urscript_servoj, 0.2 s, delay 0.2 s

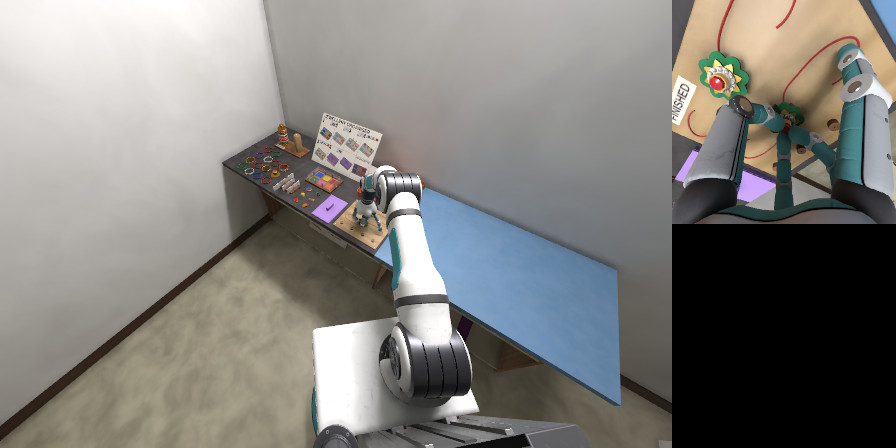R joints 6 70 63 0 47 -127, 723 -65 24, -1 0 -100, -52 85 1, 10, tips 0 -12 133, 89 -29 145, 8 11 133, -8 10 133, -89 -29 145. Torso joints 784. Camera 19 176 916, 62 -9 -78, -14 -99 0
servoj([0.1004, 1.2272, 1.0974, 0.0051, 0.8249, -2.2221])
rq_move(239)
set_thumb([0.000, -0.012, 0.133])
set_index([0.089, -0.029, 0.145])
set_middle([0.008, 0.011, 0.133])
set_ring([-0.008, 0.010, 0.133])
set_little([-0.089, -0.029, 0.145])
set_torso([0.784])

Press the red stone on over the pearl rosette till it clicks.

servoj([0.0994, 1.2322, 1.0937, 0.0049, 0.8241, -2.2207])
rq_move(240)
set_thumb([0.000, -0.013, 0.133])
set_middle([0.009, 0.011, 0.133])
set_ring([-0.008, 0.011, 0.133])
